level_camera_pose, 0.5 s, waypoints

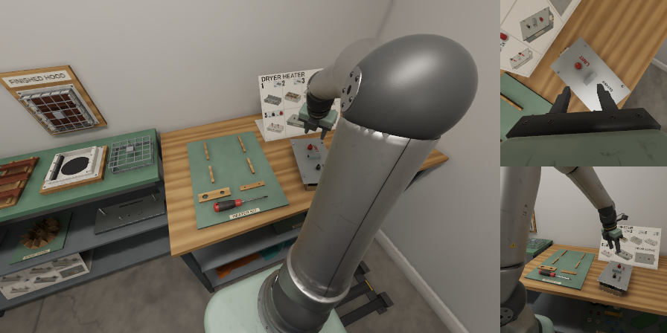R 237 447 572, 21 93 30, 83 0 -56, 50. Camera 641, 0 74 67, 100 0 0
R559612393521593530583500444050

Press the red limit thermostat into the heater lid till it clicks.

R558607390520593529583500444050
